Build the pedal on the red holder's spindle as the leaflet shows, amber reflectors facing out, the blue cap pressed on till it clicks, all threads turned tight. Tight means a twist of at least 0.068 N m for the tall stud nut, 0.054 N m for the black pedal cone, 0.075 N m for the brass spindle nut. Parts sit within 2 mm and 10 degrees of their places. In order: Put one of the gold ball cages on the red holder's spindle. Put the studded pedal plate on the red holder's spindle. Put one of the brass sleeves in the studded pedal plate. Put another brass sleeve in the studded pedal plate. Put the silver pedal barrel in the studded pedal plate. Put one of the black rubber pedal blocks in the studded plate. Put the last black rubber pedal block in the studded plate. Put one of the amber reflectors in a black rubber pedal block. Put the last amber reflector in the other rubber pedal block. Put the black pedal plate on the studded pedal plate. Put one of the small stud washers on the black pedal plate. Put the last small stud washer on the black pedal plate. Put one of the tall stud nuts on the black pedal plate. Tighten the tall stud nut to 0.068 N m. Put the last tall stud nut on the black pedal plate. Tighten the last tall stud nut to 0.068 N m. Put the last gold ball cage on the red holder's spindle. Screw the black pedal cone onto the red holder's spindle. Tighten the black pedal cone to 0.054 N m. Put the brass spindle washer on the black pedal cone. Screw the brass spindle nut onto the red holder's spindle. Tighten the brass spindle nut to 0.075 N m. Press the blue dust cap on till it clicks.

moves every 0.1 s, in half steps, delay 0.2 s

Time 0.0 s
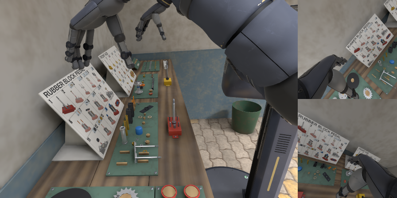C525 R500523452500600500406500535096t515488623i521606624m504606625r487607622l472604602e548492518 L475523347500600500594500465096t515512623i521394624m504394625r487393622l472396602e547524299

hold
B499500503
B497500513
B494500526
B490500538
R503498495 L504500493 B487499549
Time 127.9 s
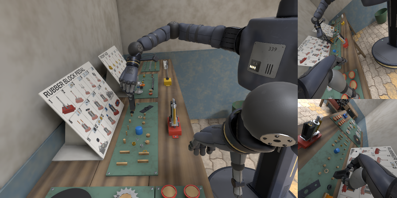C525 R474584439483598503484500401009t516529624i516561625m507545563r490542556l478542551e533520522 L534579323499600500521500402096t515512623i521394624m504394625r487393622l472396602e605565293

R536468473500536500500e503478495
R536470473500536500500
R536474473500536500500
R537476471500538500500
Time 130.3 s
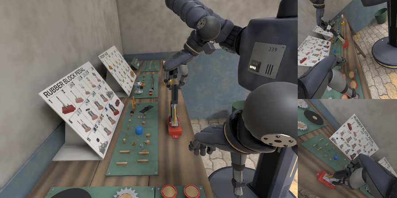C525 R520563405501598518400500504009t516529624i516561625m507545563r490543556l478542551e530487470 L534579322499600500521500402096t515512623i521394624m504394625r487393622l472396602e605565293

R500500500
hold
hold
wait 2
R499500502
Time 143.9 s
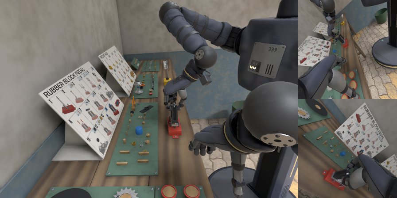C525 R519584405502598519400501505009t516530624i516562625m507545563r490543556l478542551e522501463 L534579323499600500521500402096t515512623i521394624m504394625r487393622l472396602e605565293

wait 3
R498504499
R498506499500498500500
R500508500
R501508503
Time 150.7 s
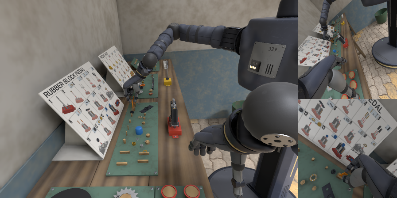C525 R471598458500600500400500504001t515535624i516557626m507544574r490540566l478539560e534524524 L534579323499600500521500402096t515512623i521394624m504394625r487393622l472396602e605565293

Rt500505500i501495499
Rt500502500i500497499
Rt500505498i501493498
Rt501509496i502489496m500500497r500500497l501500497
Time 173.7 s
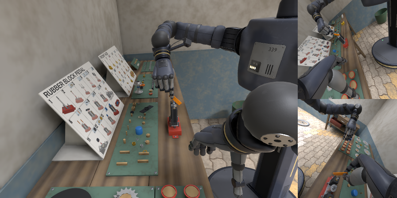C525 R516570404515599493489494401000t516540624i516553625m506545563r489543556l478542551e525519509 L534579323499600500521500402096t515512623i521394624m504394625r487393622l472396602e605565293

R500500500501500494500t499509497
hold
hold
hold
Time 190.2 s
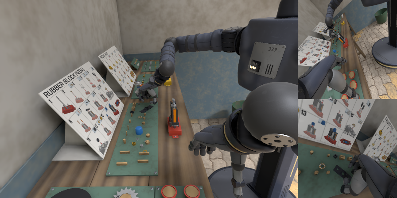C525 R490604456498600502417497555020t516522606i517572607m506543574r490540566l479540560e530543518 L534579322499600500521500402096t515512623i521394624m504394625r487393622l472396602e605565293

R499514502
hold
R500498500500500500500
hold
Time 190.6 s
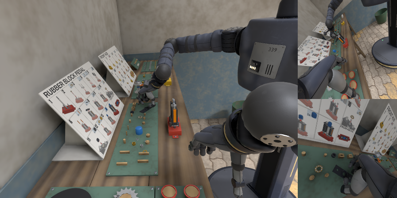C525 R489608458500600500422500562020t516522606i517572607m506543574r490540566l479540560e530543518 L534579322499600500521500402096t515512623i521394624m504394625r487393622l472396602e605565293

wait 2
R500508500
R500516500
R500520500
R500522500
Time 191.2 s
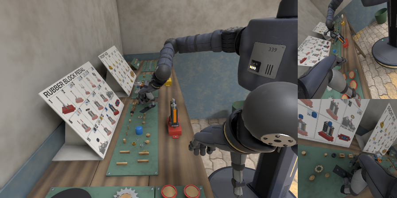C525 R489610458500600500422500562020t516522606i517572607m506543574r490540566l479540560e530544518 L534579322499600500521500402096t515512623i521394624m504394625r487393622l472396602e605565293

R500518500
R499512502
R502506501
R502502501
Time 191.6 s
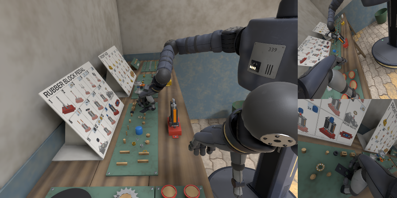C525 R489613458500600500422500562020t516522606i517572607m506543574r490540566l479540560e530546517 L534579322499600500521500402096t515512623i521394624m504394625r487393622l472396602e605565293

hold
Rt501504500i501496501
Rt501505500
Ri501495501
Ri500495500
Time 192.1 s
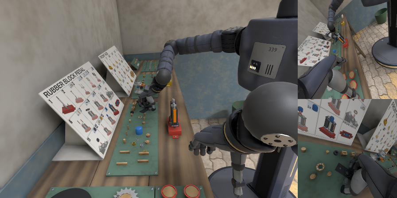C525 R489614458500600500422500562018t517524606i517570607m506543574r490540566l479540560e530546517 L534579322499600500521500402096t515512623i521394624m504394625r487393622l472396602e605565293

Ri500495500
Rt500502500i500495500
Rt500499499i500499499
Rt500502498i501497498m500500498r500500498l500500498
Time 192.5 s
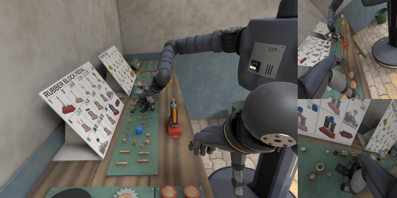C525 R489613458500600500422500562012t517527607i517565608m506543574r490540566l479540560e530546517 L534579323499600500521500402096t515512623i521394624m504394625r487393622l472396602e605565293

Rm500500497r500500497
Rt500504499i500496499m500500497l501500497
Rm500500497r500500497
Rt500503499m500500497r500500497l501501498
Rm500500497l500500498
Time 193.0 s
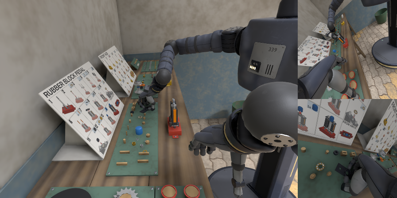C525 R489614458500600500422500562012t517527606i518565607m506543571r490540563l479540557e530546517 L534579322499600500521500402096t515512623i521394624m504394625r487393622l472396602e605565293

R500500500m500500497r500500497l500500498
R500494500
R500486500i501495498m500500497r500501498l500501498
R500480500
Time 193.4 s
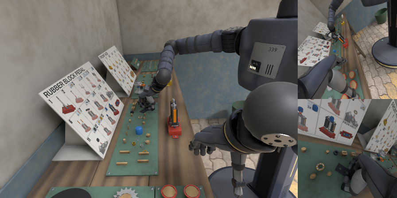C525 R489613458500600500422500562012t517527607i517565608m506543567r490540560l479540555e530546517 L534579322499600500521500402096t515512623i521394624m504394625r487393622l472396602e605565293

R501476498
R504474493500498500500m500501499r500501499l500501499
R510472485500494500500
R519468474500488500500
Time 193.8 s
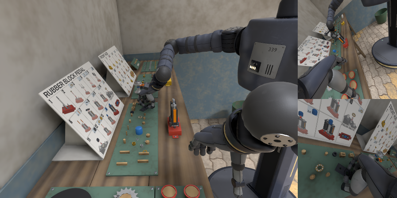C525 R489610458500600500422500562012t518527607i518565608m506543565r490541559l478541553e530545518 L534579323499600500521500402096t515512623i521394624m504394625r487393622l472396602e605565293

R525460464500484500500
R532452452500478500500e486476482
R540444443500474500500
R545440436500472500500
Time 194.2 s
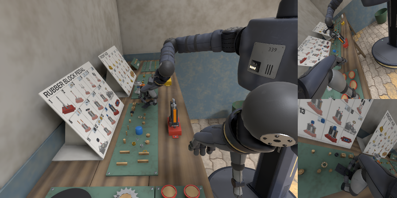C525 R494601451500600500416500554012t518527607i518565608m506544564r490542558l478542552e528541515 L534579323499600500521500402096t515512623i521394624m504394625r487393622l472396602e605565293

R548438431501472498500
R548438431501472498500e475470454
R548438431498470499500e479444451 Le503494499
R547440433498470499500e482424449
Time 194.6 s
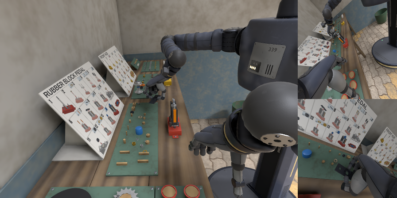C525 R502590439500600500407500538012t518527607i518565608m506544564r490542558l478542552e524537509 L534579323499600500521500402096t515512623i521394624m504394625r487393622l472396602e605565293

R547448435500472500500e486438444
R543464439500476500500e488456443
R537484445499480497500e491460450
R528500459499486497500e494474456
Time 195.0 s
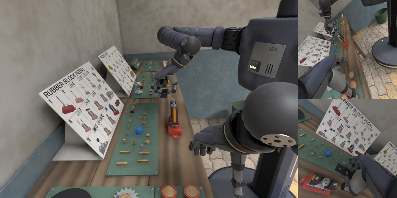C525 R512577424499600500401499516012t518527607i518565608m506544564r490542558l478542552e520524498 L534579322499600500521500402096t515512623i521394624m504394625r487393622l472396602e605565293

R520508472500490500500e494494472
R512514484e494508482
R506518494e496508491
hold
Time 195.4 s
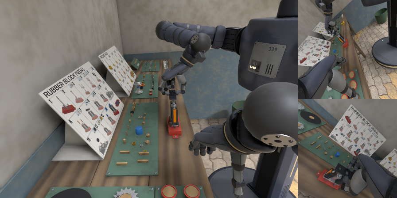C525 R519576414500600500400500505012t518527607i518565608m506544564r490542558l478542552e518519489 L534579322499600500521500402096t515512623i521394624m504394625r487393622l472396602e605565293

hold
R500500500
hold
hold
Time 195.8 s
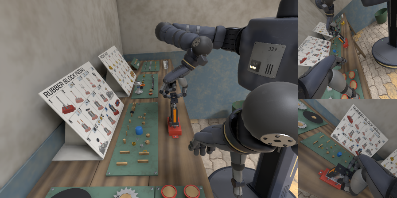C525 R520578413500600500400500504012t518527607i518565608m506544564r490542558l478542552e518520487 L534579322499600500521500402096t515512623i521394624m504394625r487393622l472396602e605565293

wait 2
R499500502493496503500
R499502502488494504500
R501504503
R501504503
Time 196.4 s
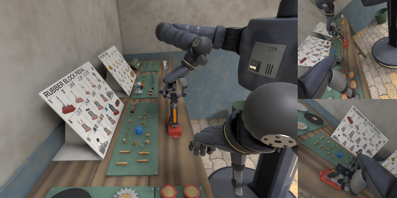C525 R519579413498600496400499502012t518527607i518565608m506544564r490542558l478542552e518521490 L534579322499600500521500402096t515512623i521394624m504394625r487393622l472396602e605565293

R500508500
R499512497
R500510500
R500506500
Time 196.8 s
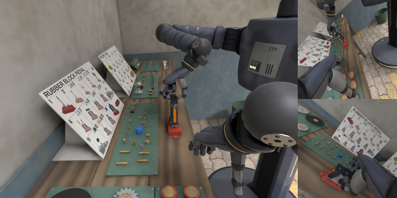C525 R519580413498600495400498502012t518527607i518565608m506544564r490542558l478542552e518522491 L534579322499600500521500402096t515512623i521394624m504394625r487393622l472396602e605565293

hold
hold
R500500500
hold
hold
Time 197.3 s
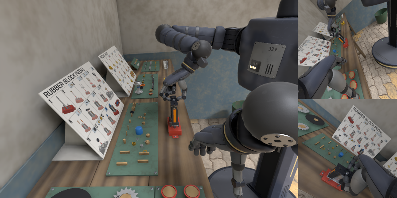C525 R519582413498600495400498502012t518527607i518565608m506544564r490542558l478542552e518523490 L534579322499600500521500402096t515512623i521394624m504394625r487393622l472396602e605565293

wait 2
R502500501
R502502501
R502504501
R500506500
R500506500
R500506500
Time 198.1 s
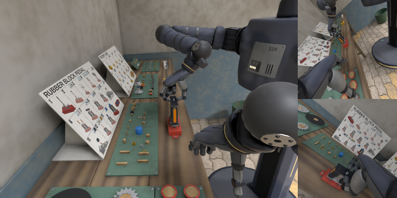C525 R519582413498600495400498502012t518527607i518565608m506544564r490542558l478542552e518523490 L534579322499600500521500402096t515512623i521394624m504394625r487393622l472396602e605565293

hold
hold
hold
hold
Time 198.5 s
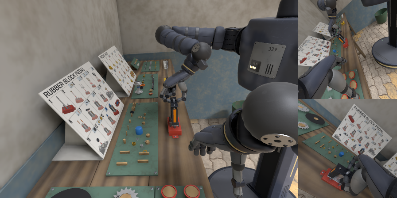C525 R519583413498600495400498502012t518527607i518565608m506544564r490542558l478542552e518524490 L534579322499600500521500402096t515512623i521394624m504394625r487393622l472396602e605565293

hold
R500504500
R500510500
R500512500
R500510500
R502506501
hold
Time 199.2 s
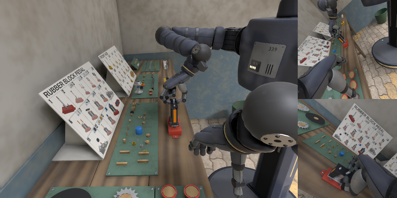C525 R519585413498600495400498502012t518527607i518565608m506544564r490542558l478542552e517525490 L534579322499600500521500402096t515512623i521394624m504394625r487393622l472396602e605565293

R499500502
hold
R500500500t499502499i500496498r500501499
Rt500501500i500499500r500501500
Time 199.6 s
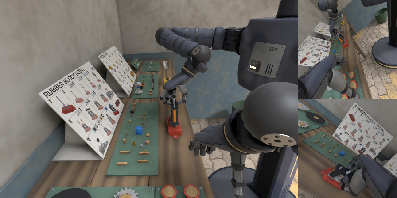C525 R519586413498600495400498502012t518527607i518565608m506544564r490542558l478542552e517526490 L534579322499600500521500402096t515512623i521394624m504394625r487393622l472396602e605565293

Rt500499500i500501500r500499500
Rt500497500i500502500r500499500
Rt500496501i500504500
Rt500498500m500500501r500500501l500500501
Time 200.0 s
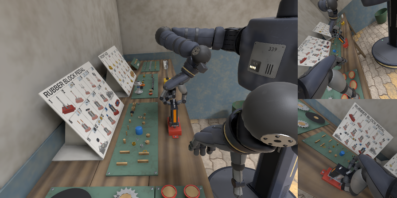C525 R519586413498600495400498502013t517527607i517566608m506544564r490541558l478542552e517526490 L534579322499600500521500402096t515512623i521394624m504394625r487393622l472396602e605565293

Rm500499505r500500502l500500502
Rm500500506r500499506l501498505
Rm500500506l500499503
Rm500500505r500500504l500500503
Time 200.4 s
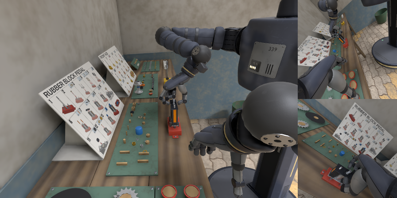C525 R519586413498600495400498502018t517524607i517569608m506544566r490541559l478542553e517526490 L534579322499600500521500402096t515512623i521394624m504394625r487393622l472396602e605565293

Rr500500502l500500502
Rm500500502r500500502
Rm500500501
R500498500m500500501l500499501
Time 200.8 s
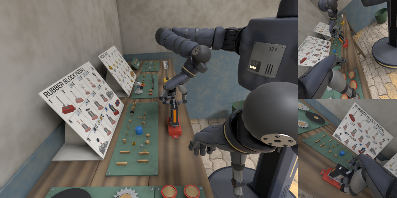C525 R519586413498600495400498502017t517524607i517569608m506543573r490540564l478540558e517526490 L534579322499600500521500402096t515512623i521394624m504394625r487393622l472396602e605565293

R500486500r500500501
R500472500t500505500i500495500l501499501
R497458498t500503499i500497499
R489452495502500501500t500509497i501491496m500500498r500500498l501500499e504468500
R467468484504500500500t500501499i500498499m500500501r499500500l500500501e502474489
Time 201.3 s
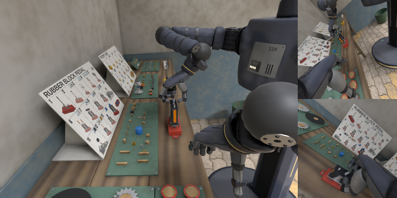C525 R519582413498600495400498502014t517526607i517567608m506544574r490540566l479539559e518523491 L534579322499600500521500402096t515512623i521394624m504394625r487393622l472396602e605565293

R446494473508500498500t500505498i501493497m500500499r500500499l500500499e497494479
R428522464511502497500t500498502i499502502m500500501r500500501l500500501e492510464
R418542461513502499500t500501500i500498500l500500499e490516456
R423558461512500500500t500498501i499504502l500500501e490522451
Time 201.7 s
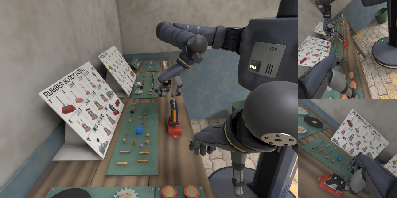C525 R513577410498600498400499502008t517531605i518563606m506543574r490540565l479539559e518520488 L534579323499600500521500402096t515512623i521394624m504394625r487393622l472396602e605565293

R428566464512500500500
R431572467512502500500
R435574469512502500500
R440572472509500501500
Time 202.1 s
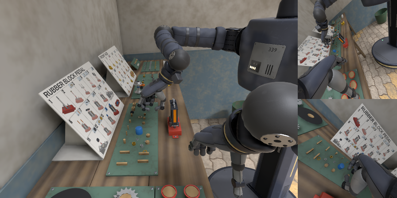C525 R494590401500600509400500503009t517530606i518564608m506543574r490540566l479539560e515527474 L534579322499600500521500402096t515512623i521394624m504394625r487393622l472396602e605565293

R448564474509500501500
R467550484e502524459
R486534492
R497518498
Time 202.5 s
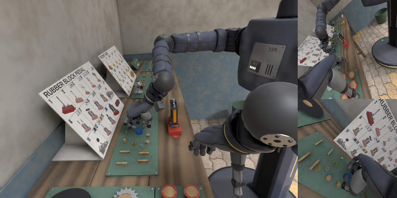C525 R482605396502598517400501504009t517530606i517565608m506543574r490540566l479539560e515535464 L534579322499600500521500402096t515512623i521394624m504394625r487393622l472396602e605565293

hold
hold
hold
R500498500502500501500
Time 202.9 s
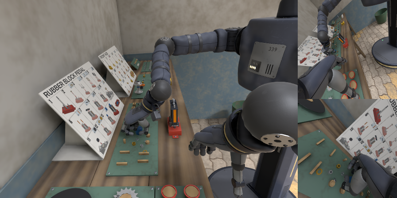C525 R481608395501599517400500504009t517530606i517565608m506543574r490540566l479539560e515536463 L534579323499600500521500402096t515512623i521394624m504394625r487393622l472396602e605565293

hold
hold
hold
R502508501
R500516500
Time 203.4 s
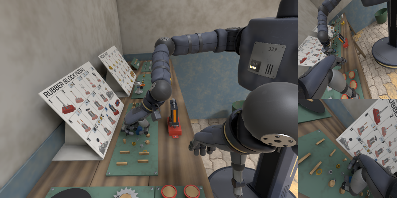C525 R480608395500598518400500504009t517530606i517565608m506543574r490540566l479539560e515536463 L534579322499600500521500402096t515512623i521394624m504394625r487393622l472396602e605565293

R500520500
R499520502
R501518503
R500514500
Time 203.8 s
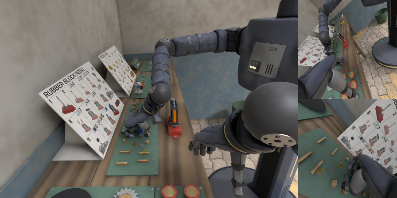C525 R480611395501598518400500504009t517530606i517565608m506543574r490540566l479539560e516537463 L534579322499600500521500402096t515512623i521394624m504394625r487393622l472396602e605565293

hold
hold
Rt500504500i500496500
hold
Ri500495500
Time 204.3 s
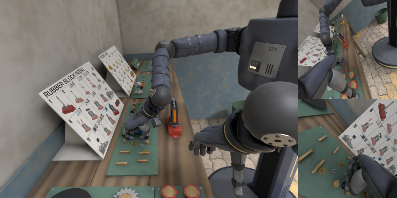C525 R480613395500598518400500504009t517530606i518565607m506543574r490540566l479539560e516539462 L534579322499600500521500402096t515512623i521394624m504394625r487393622l472396602e605565293

Rt500502500i500495500
R502500501
Rt500502500i500496500
Rt500502500i500496500
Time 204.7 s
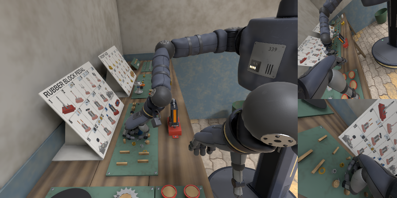C525 R480613395500598518400500504003t517534606i518560607m506543574r490540566l479539560e516539462 L534579322499600500521500402096t515512623i521394624m504394625r487393622l472396602e605565293

Rt500502500i500496500
Rt500499499i500499499
Rt501502498i501497498m500500498r500500498l500500498
Rm500500497r500500497l501500497
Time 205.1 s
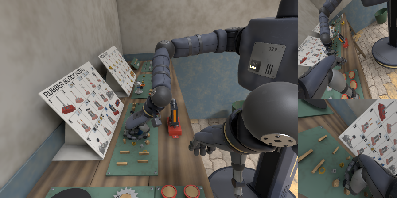C525 R480613395500598518400500504000t517536606i518556608m506543574r490540566l479539560e516539462 L534579322499600500521500402096t515512623i521394624m504394625r487393622l472396602e605565293

Rt500503499i500497499m500500497
Rt500502500m500500497r500500497l501501497
Rt500501502i500499502m500500503r500500503l500500502
Rt500502502i500498502
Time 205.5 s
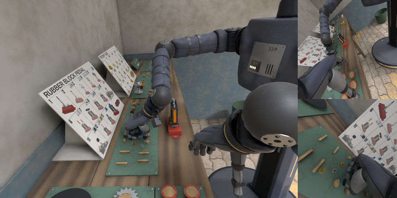C525 R481613396501598518400500504000t518538604i519553606m506543570r490540563l479539557e516539462 L534579322499600500521500402096t515512623i521394624m504394625r487393622l472396602e605565293

Rt500495501i499508501m500500502r500500502l500500502
Rt500489501i498515500m500500501r500500501l500500501
Rt500487501i498515500
Rt500489501i499506500m500500501
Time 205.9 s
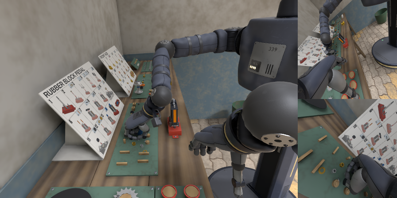C525 R481613396500598518400500504002t518535606i518559608m506543573r490540565l479539559e516539462 L534579322499600500521500402096t515512623i521394624m504394625r487393622l472396602e605565293

hold
Rt499499500i500498500
Rt499504499i500498500
Rt500505499
